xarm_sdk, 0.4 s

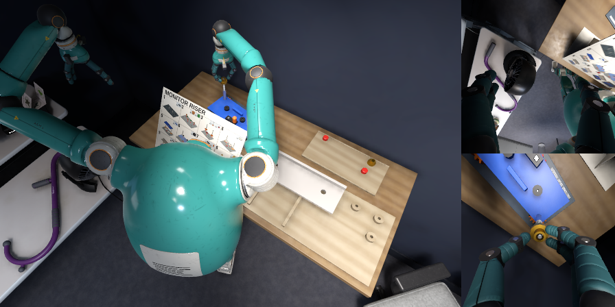R 605 -36 1032, -1 1 -100, -29 96 1, 24, tips 0 -21 146, 12 19 147, -12 20 147. L 332 410 1217, -1 -1 -100, 0 -100 1, 126, tips 0 75 145, 12 -74 147, -12 -74 147. Base. Camera -335 -225 1876, 53 10 -84, 14 -99 -3
right.set_servo_cartesian([605.1, -35.6, 1031.8, 179.5, -0.2, -163.0])
right.set_gripper_position(160)
right.move_thumb(0.0, -21.2, 145.9)
right.move_index(11.5, 19.4, 146.7)
right.move_middle(-11.5, 19.9, 146.8)
left.set_servo_cartesian([331.6, 409.6, 1217.1, 179.7, 0.4, -0.1])
left.set_gripper_position(850)
left.move_thumb(0.0, 75.1, 145.4)
left.move_index(11.5, -74.0, 146.6)
left.move_middle(-11.5, -74.0, 146.6)
base.move(0.0, 0.0, 0.0)

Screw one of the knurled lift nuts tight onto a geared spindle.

right.set_servo_cartesian([606.7, -34.6, 1030.8, 179.5, 0.0, -111.4])
right.set_gripper_position(164)
right.move_thumb(0.0, -21.5, 145.9)
right.move_index(11.5, 19.8, 146.8)
right.move_middle(-11.5, 20.4, 147.2)
left.set_servo_cartesian([331.8, 409.8, 1216.6, 179.6, 0.5, -0.1])
base.move(0.1, 0.0, 0.0)
